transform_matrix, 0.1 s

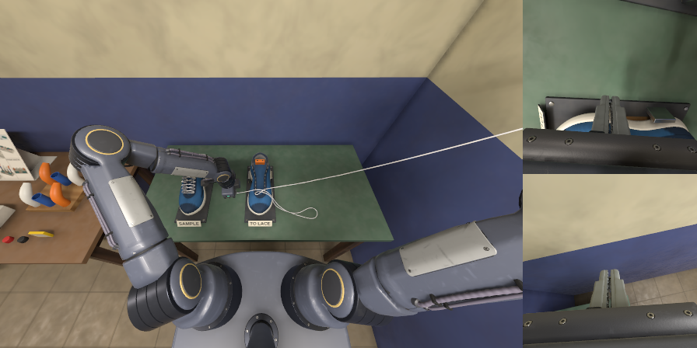R 340 -601 608, -9 -64 -77, -99 14 0, 3. L 453 127 95, 15 -8 -99, 99 5 15, 2. Base. Head 0 54. Camera 46 -1 804, 59 0 -81, 0 -100 0
right matrix: -0.107 -0.990 -0.088 0.340 -0.759 0.138 -0.636 -0.601 0.642 -0.002 -0.767 0.608; gripper: 0.003
left matrix: -0.042 0.988 0.150 0.453 0.995 0.054 -0.079 0.127 -0.087 0.146 -0.986 0.095; gripper: 0.002
base: 0.000 0.000 0.000
head: 0.000 0.942

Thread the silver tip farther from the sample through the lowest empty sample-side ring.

right matrix: -0.107 -0.990 -0.088 0.340 -0.760 0.138 -0.636 -0.601 0.642 -0.002 -0.767 0.608; gripper: 0.000
left matrix: -0.109 0.994 0.030 0.445 0.994 0.110 -0.013 0.172 -0.016 0.028 -0.999 0.071; gripper: 0.000
